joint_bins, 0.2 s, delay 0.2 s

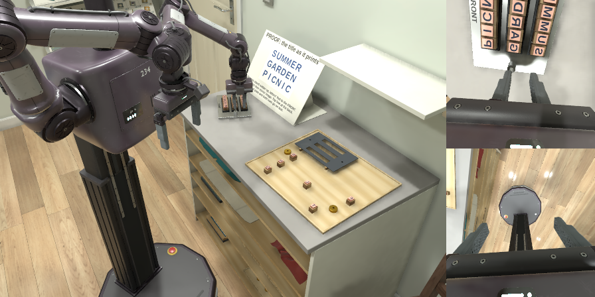R joints 160 21 -113 125 -51 55 -160, 305 -29 426, 0 0 -100, 0 -100 0, 110. L joints 84 135 -120 94 -55 2 0, 26 628 64, 0 0 -100, 74 67 0, 30. Torso joints 818. Base. Camera 887 -610 1004, -48 62 -62, 81 59 -4

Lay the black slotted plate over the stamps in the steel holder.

127 128 128 129 128 127 129 255 145 106 123 135 117 115 170 162 129 128 128 128
